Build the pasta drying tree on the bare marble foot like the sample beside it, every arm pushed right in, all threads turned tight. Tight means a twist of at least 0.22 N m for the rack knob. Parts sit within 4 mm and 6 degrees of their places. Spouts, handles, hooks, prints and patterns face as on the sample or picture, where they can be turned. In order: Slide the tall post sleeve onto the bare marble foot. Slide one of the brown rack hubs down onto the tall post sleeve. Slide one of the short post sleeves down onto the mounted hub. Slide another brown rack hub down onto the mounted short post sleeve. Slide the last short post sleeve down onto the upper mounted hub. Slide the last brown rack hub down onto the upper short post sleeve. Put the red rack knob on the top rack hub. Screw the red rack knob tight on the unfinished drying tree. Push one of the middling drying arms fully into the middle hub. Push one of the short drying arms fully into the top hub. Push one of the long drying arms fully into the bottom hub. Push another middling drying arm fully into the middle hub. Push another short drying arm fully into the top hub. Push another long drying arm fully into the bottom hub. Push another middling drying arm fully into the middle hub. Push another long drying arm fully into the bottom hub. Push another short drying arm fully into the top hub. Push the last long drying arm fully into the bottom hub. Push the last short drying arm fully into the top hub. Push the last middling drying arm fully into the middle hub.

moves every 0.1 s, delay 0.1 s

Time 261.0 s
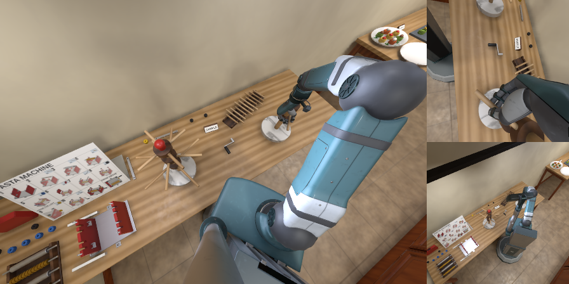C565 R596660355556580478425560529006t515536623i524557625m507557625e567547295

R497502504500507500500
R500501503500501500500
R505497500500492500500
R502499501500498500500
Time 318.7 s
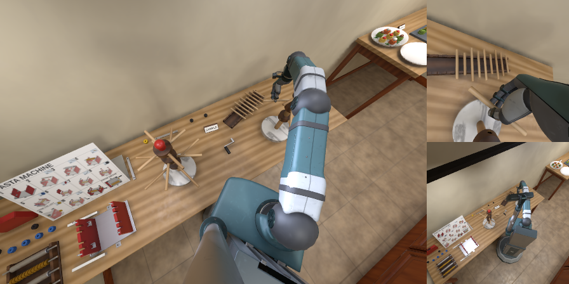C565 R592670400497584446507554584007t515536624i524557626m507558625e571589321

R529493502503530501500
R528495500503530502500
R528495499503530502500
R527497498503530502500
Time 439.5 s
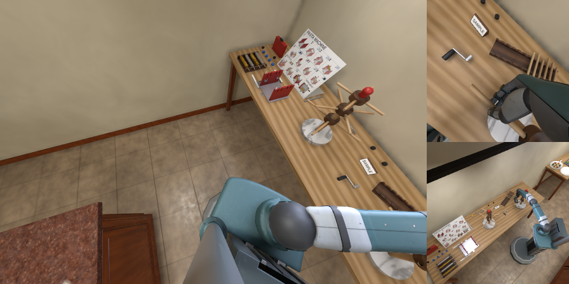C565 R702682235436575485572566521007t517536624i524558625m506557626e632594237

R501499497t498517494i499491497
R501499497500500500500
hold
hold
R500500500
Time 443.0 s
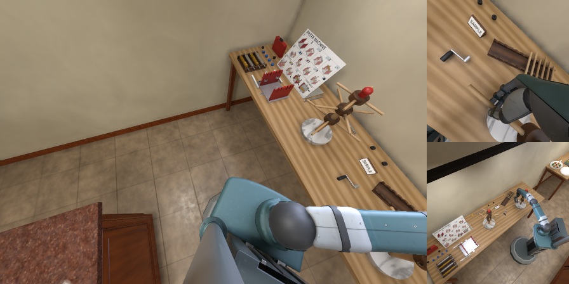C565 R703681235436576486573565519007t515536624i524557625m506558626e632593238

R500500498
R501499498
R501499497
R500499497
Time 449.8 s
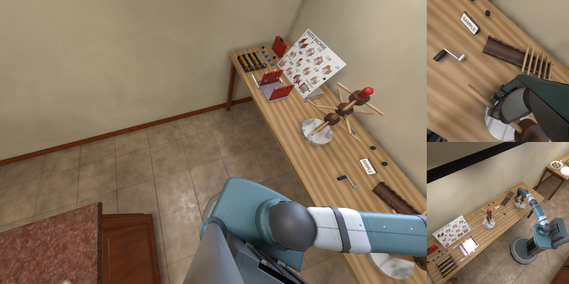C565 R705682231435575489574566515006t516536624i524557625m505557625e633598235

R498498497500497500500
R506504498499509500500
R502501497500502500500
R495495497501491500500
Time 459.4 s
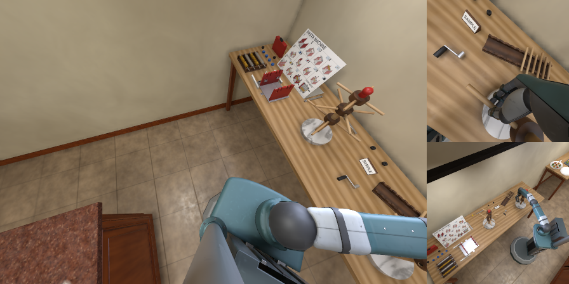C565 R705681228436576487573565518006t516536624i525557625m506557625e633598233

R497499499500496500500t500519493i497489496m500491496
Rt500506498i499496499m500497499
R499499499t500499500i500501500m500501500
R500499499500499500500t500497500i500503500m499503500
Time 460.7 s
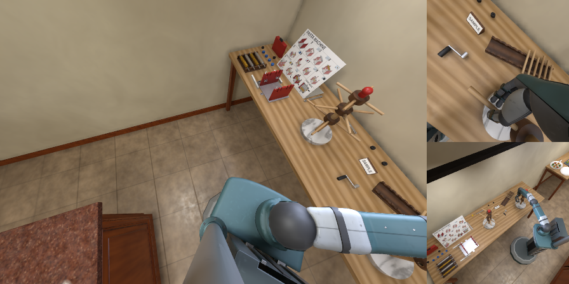C565 R704680230436576485573565521016t515531624i524562626m506562626e632596235

R495490530500487500500
R492485542501479499500
R488483551501474499500
R485482554501472500500
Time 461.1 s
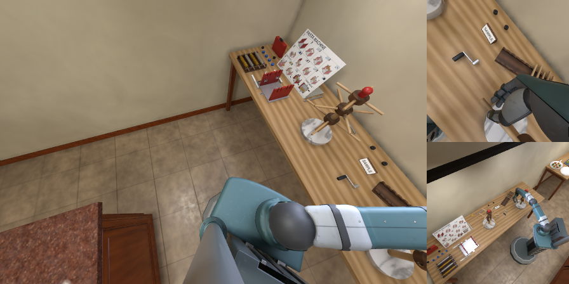C565 R702676243441576473568565535016t515531624i524562626m506562626e631589243

R483482553501471500500
R483482552501471499500
R483481553501471500500
R483481554501472500500
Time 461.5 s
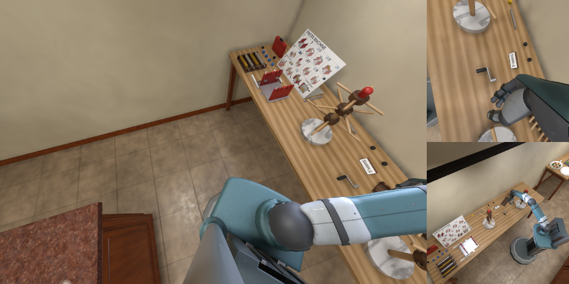C565 R696668266459577452546563562016t515531624i524562626m506562626e626577256

R483481553501472500500
R483481552501472500500
R483481552501472500500
R484481551501473500500
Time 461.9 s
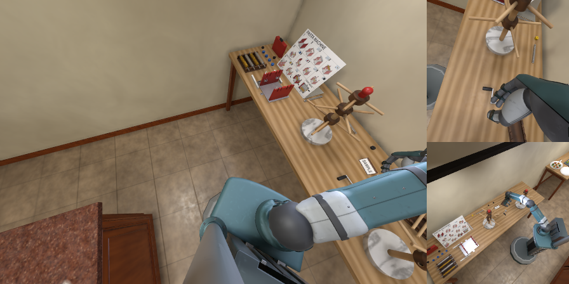C565 R690659289483578440515562577016t515531624i524562626m506562626e619571268

R485483546501475500500
R487486539501479500500
R491490526500486500500
R495495514500492500500
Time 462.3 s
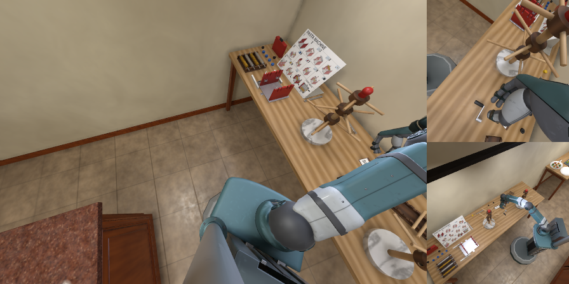C565 R685652309507579439486561578016t515531624i524562626m506562626e614570278

R499498506500496500500
hold
hold
hold
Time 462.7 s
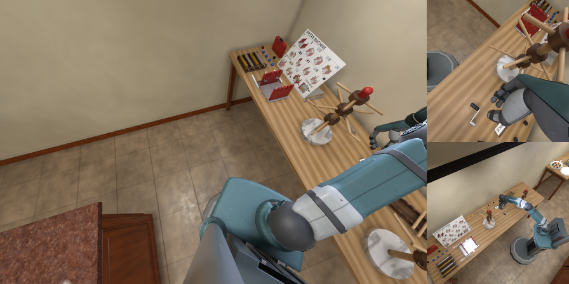C565 R684651313512579440479561576016t515531624i524562626m506562626e613570280

B501500498
B504500492
B507500482
B511500472
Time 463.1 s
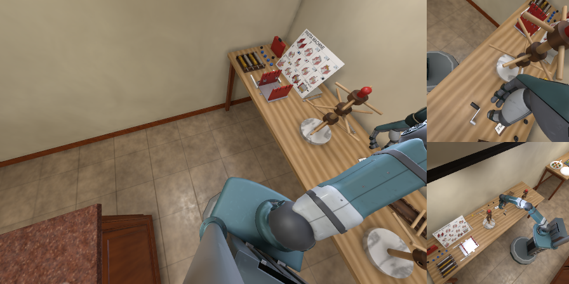C565 R684650313512579440479561577016t515531624i524562626m506562626e613570280

R501501499 B515499464
B519499456
B522499449
R501500500 B525499443
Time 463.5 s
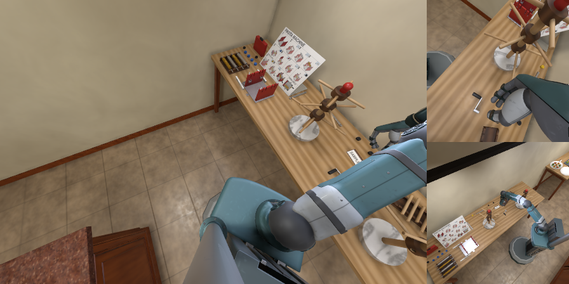C565 R684651313512579440479561577016t515531624i524562626m506562626e611570280

B527498436
R501500500500501500500 B529498430
R501500499 B532498426
B534497423
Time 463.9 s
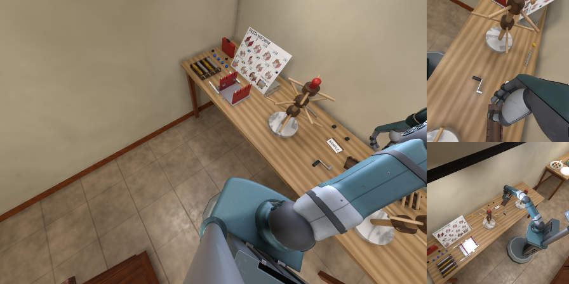C565 R684651313511579440480561577016t515531624i524562626m506562626e611570280

B534497420
B535497419
R500500499 B535497420
B535497420
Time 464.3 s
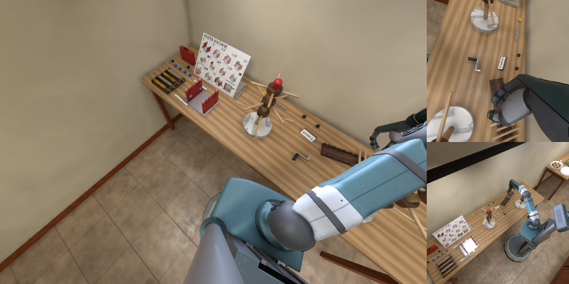C565 R684651313511579440480561577016t515531624i524562626m506562626e611570280

B535497421
B534497424
B532497428
B530497433
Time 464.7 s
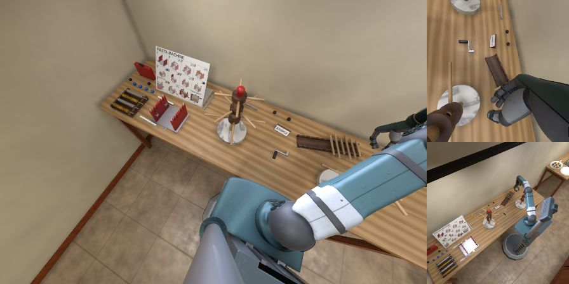C565 R684651313511579440480561577016t515531624i524562626m506562626e611570280

B528497438
B525498444
R499500500 B522498452
B519498458
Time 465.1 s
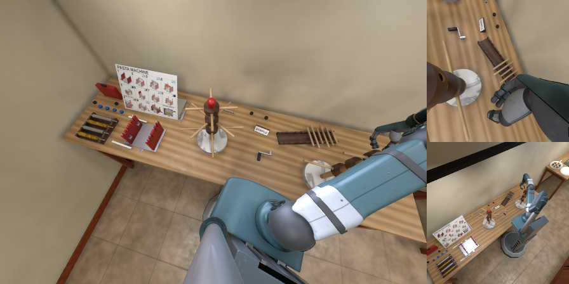C565 R684651313511579440480561577016t515531624i524562626m506562626e611570279

R499499501 B516498465
B512499473
B509499481
B505499489
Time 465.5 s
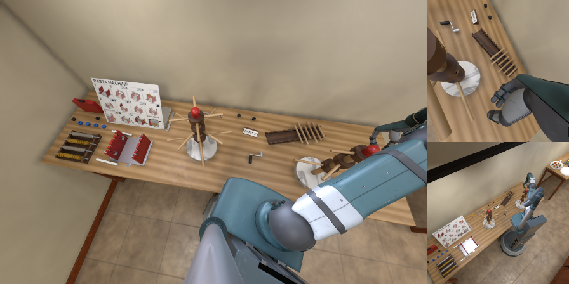C565 R683651313511579440480561577016t515531624i524562626m506562626e613570279

R499500500500499500500
hold
hold
hold
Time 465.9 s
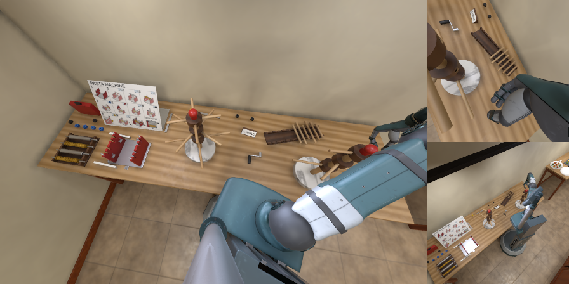C565 R683651313512579440479561576016t515531624i524562626m506562626e613570280

hold
hold
R500499500
hold
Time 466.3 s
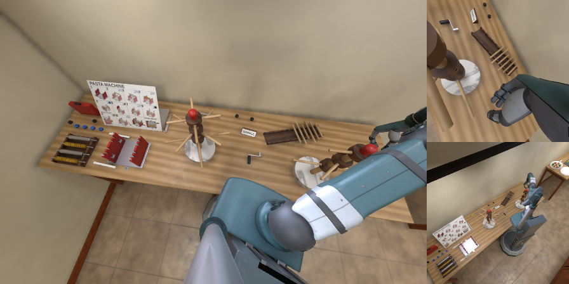C565 R683651313512579440479561576016t515531624i524562626m506562626e613570280

hold
R496504504500497500500 B500500500
R491510508500493500500
R483519516501486500500
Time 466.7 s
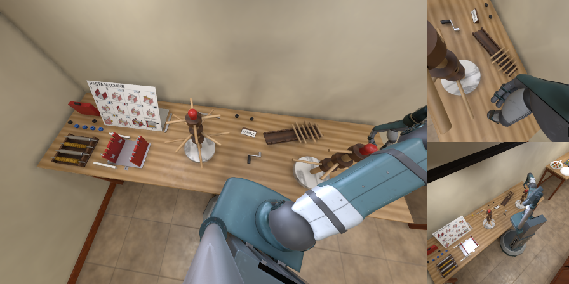C565 R682652315513579440477561576016t515531624i524562626m506562626e612570280

R475526524501479500500
R469530529501474500500
R467533531501472500500
R466534531501471500500
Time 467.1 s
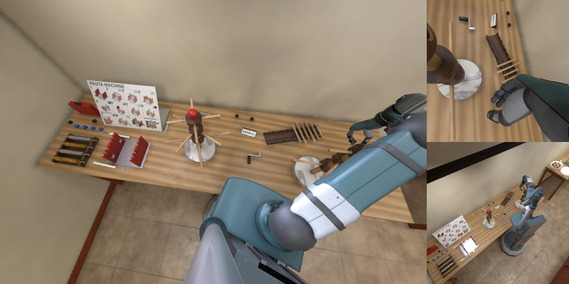C565 R672664326532580449453560565016t515531624i524562626m506562626e608568286

R467534531501472500500
R468534530501473499500
R469534529501473499500
R469535529501472500500
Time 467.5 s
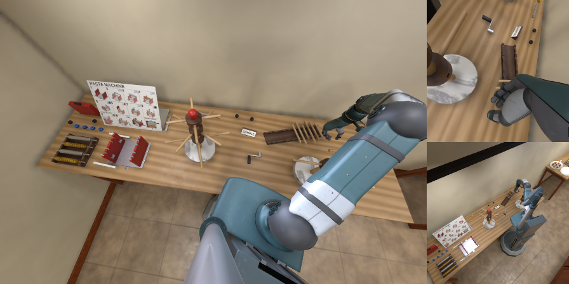C565 R658679340551580468431560540016t515531624i524562626m506562626e602571294

R469534530501472500500
R468533530501472500500
R468531530501473499500
R472528527501476499500
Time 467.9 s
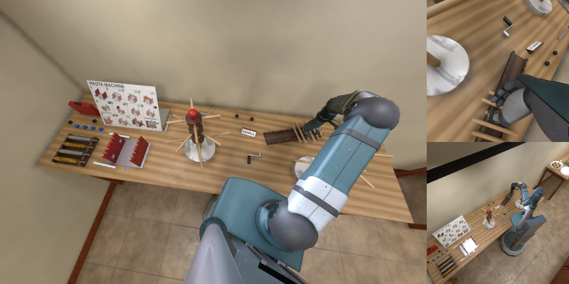C565 R645694355559580493420560508016t515531624i524562626m506562626e597578304

R478525521501481500500
R486520512500488500500
R494513505500495500500
R499506502
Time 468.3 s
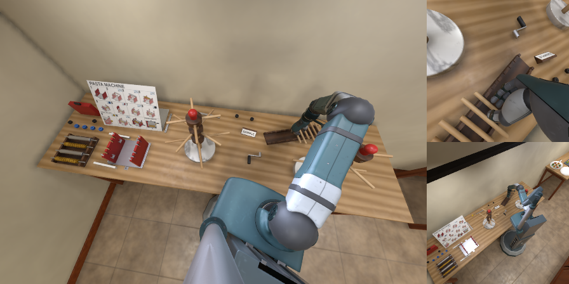C565 R636704363559580508421560489016t515531624i524562626m506562626e592585310

hold
hold
hold
R500505499
R500511499
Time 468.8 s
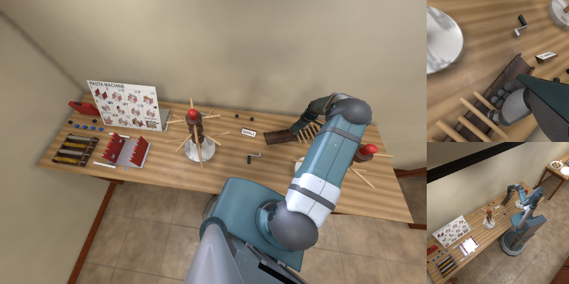C565 R636705363560580508421560489016t515531624i524562626m506562626e592586311

R500515500
R501516500
R503517501
R504516500500499500500
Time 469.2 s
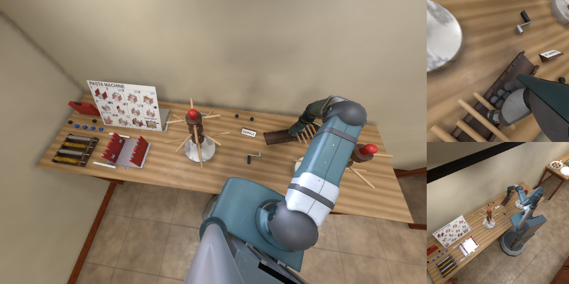C565 R637712363559580508421560489016t515531624i524562626m506562626e594593312

R504511501
R503506501
hold
hold
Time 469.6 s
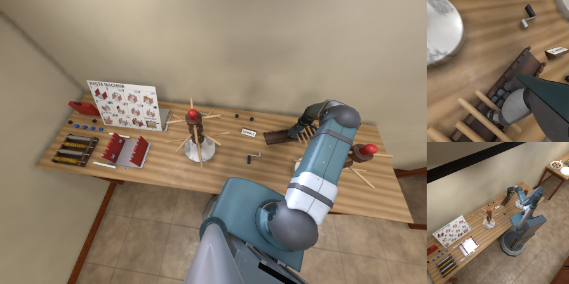C565 R638716364559580509421560488016t515531624i524562626m506562626e594596312

Rt500505500i500494500m500494500
hold
Rt500505500i500494500m500494500
Rt500501499i500498499m500498499
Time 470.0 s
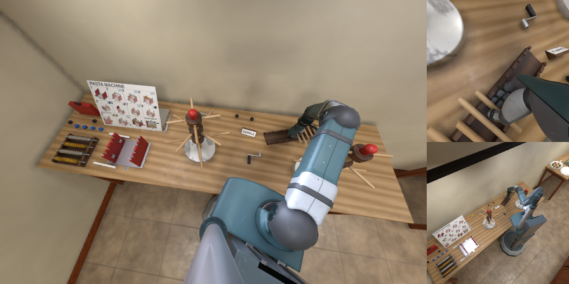C565 R638716364559580509421560488010t515534625i524558626m506559626e594596312

Rt501508497i499496498m500496497
Rt502515495i499493497m500493496
Rt502520493i498492497m499492496
hold
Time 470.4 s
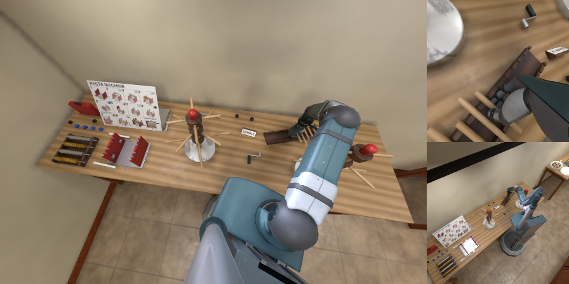C565 R638716364559580509421560488008t515534624i524557625m507557625e594596312

Rm499492496
Rt502515495m500493497
Rt501512496i499494498m500494498
R500499500
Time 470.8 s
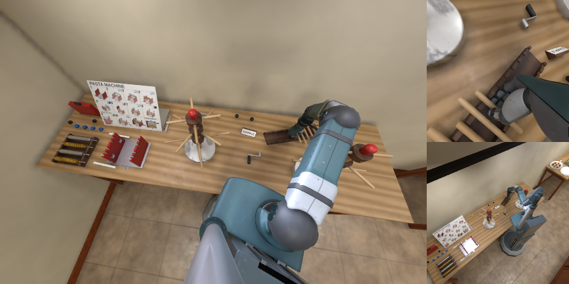C565 R638716364559580509421560488007t515535624i523557625m506557625e594596312

R500493499500502500500
R499486497500505500500
R498479493500515500500
R497475490500525500500
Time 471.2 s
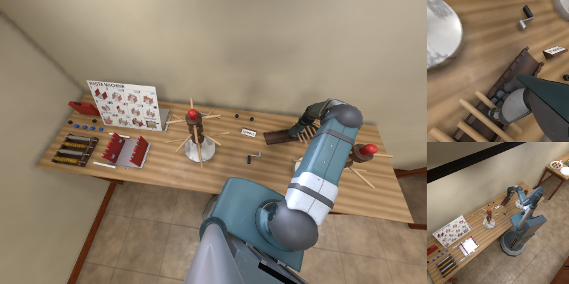C565 R638713363560580507421560491007t515535624i523557625m506557626e594593312

R496477489500530500500t502514495i499493497m500493496
R496480489500531500500t502516494i499492497m500492496
R496481489500531500500t502518494i499491497m499491496
R496481489500531500500m499492496
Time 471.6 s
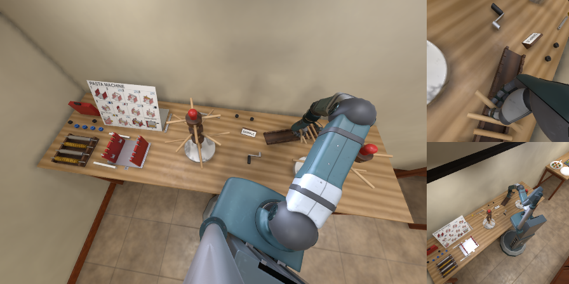C565 R636703357557580482424560524007t515535624i523557625m507557625e593584309

R496479490500531500500
R497477490500532500500
R498476490500531500500
R498476490500531500500
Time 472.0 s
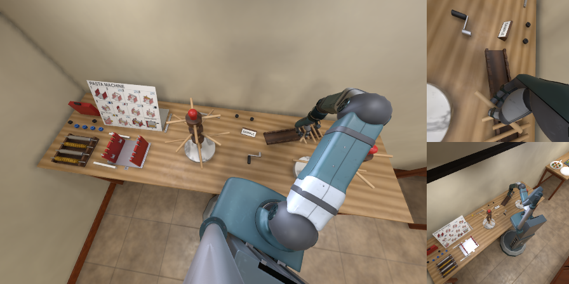C565 R634694352543580458444560557007t515536624i524557625m506557625e593576306

R498476488499532501500t501515495i498493497m499493497
R498476487499531501500t501513496
R498477487500531500500t501512496i499494498m500494498
R498478487500531500500
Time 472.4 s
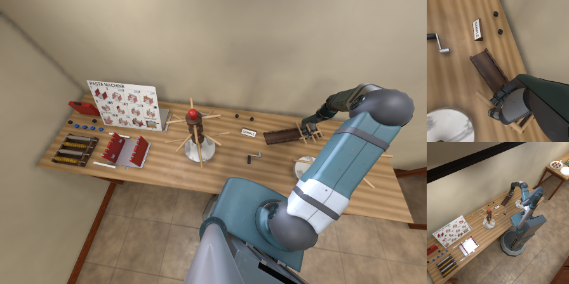C565 R632683346518580442476560576007t515535624i523557625m506557625e592568300

R498479487500532500500
R498480488500531500500
R497480488500531500500
R496480488500531500500
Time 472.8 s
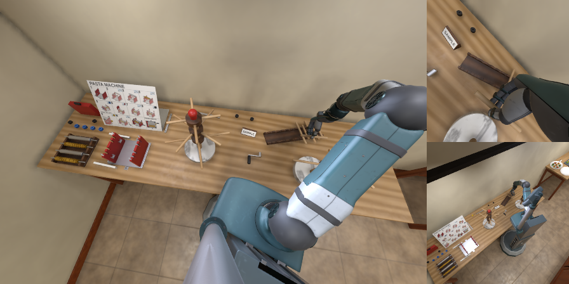C565 R630674341490580441514560579007t515535624i524557625m507558626e591559294

R496480488500531500500
R496479488500531501500
R496477487499531501500
R497478487500530500500
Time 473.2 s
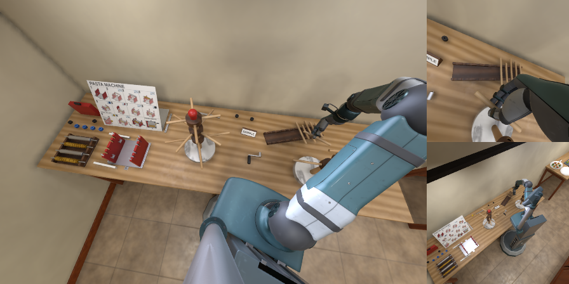C565 R627665336463580453549560563007t515535624i524557625m507558626e589551287

R500484488500521500500
R502491490500510500500
R502497495500504500500
hold
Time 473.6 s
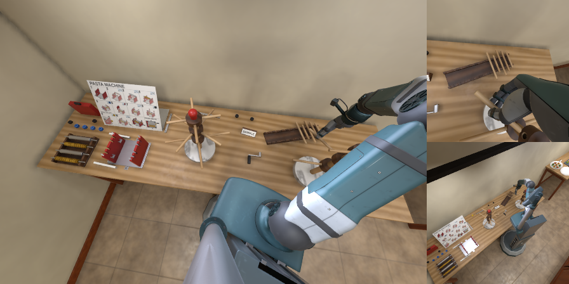C565 R626658331450580467567560545007t515535624i524557625m507558626e586546281

hold
hold
hold
R502500499499500501500t502511496m499494497
R503500497i499495498
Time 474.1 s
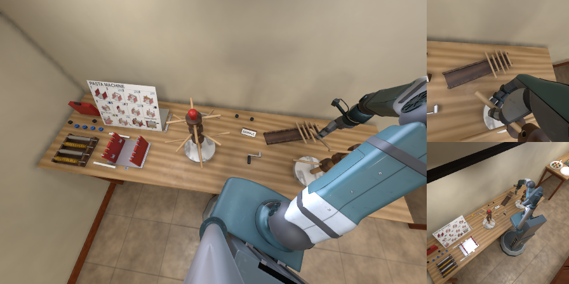C565 R626658331450580467567560544007t515535624i524557625m507558626e586545281

R503500496499500501500t502510497
R504500495498500502500t501510497m499495498
R503500495
R502500497t501510497m500496498
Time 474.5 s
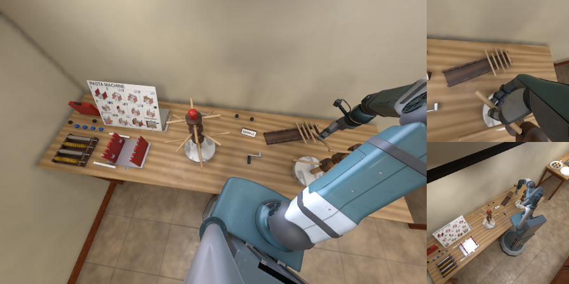C565 R628658329448578466566562543008t516535624i524557625m506557625e587546281

R501500499i499496499
hold
R500500500
hold
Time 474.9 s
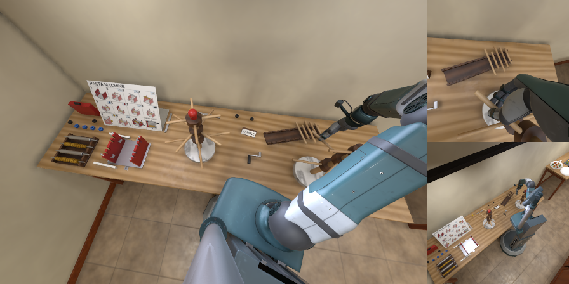C565 R628658328448578465566563542008t515535624i524557626m507557625e588546280

hold
R500501499501500499500
R500503499502500498500
R500503499
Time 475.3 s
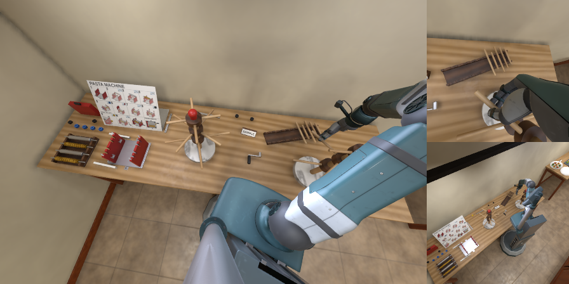C565 R628658328449579466566561543008t515535624i524557626m507557625e587546280

R500502499
R500502499
R501501499
R501501499
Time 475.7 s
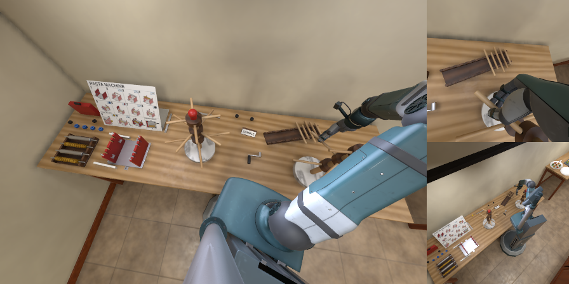C565 R628659328449580467567561543008t515535624i524557626m507557625e587546280

R501501499
R501501499
R501501498
R501500498
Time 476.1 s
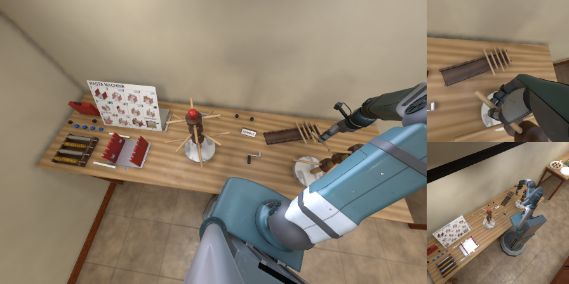C565 R629660327449580467567561543008t515535624i524557626m507557625e588546280

R501498498
hold
Rt500511497i499494498m499495498
Rt500512496m499494497
R501500499t500513496i499493497
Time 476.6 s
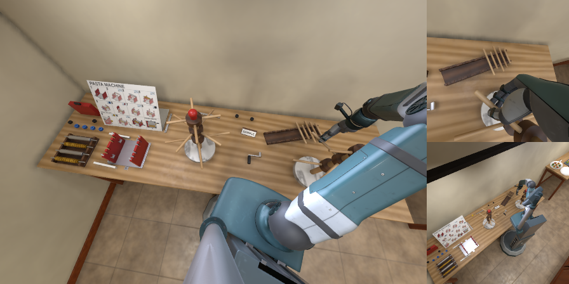C565 R629659327449580467567561543008t516535624i524557626m506558625e588546279

R500500498500499500500t501515495i498492497m500493497
R498500497500495500500t502523491i497488495m499489495
R498500497500494500500
R505500500500506500500t502524490
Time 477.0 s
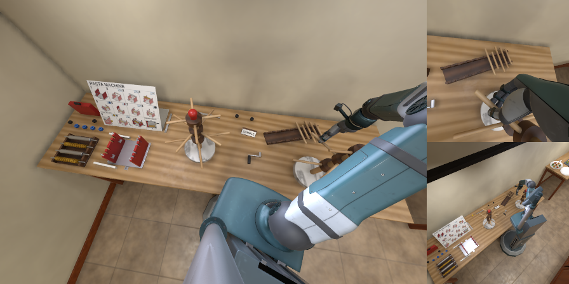C565 R628659326451580465565561546007t516536624i524557625m506557625e588546279

R510501502500515500500
R502500498500500500500
R491498493500484500500
R498499497500498500500
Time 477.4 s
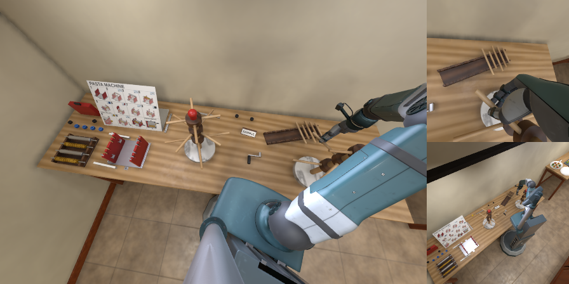C565 R629659326450580466566561545006t516536624i523557625m506557625e588546279

R510501502500516500500
R505500500500503500500
R493498495500485500500t501523490i498487495m500488494
R498499497500497500500
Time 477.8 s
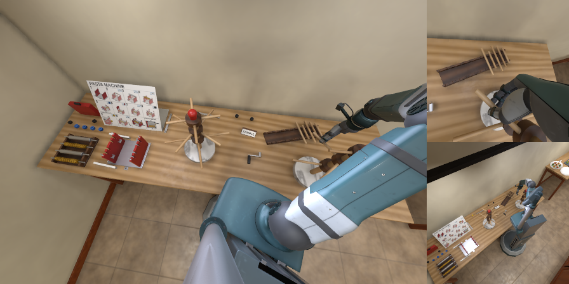C565 R629659326450580466566561544006t516537624i524558625m506557625e588546279

R509502501500515500500
R504501500500503500500
R493498495500485500500
R498499497500497500500
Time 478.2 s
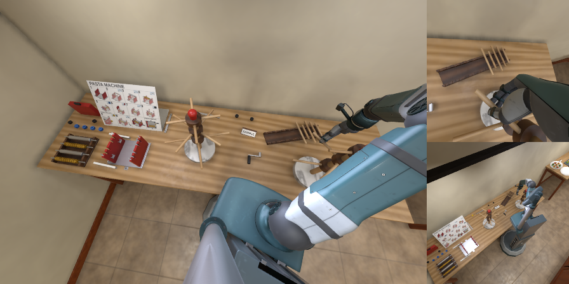C565 R629660325450580466566561544006t516536624i524557625m507557625e588546279

R509502502500514500500
R504501500500503500500
R493497495500486500500
R497498497500497500500
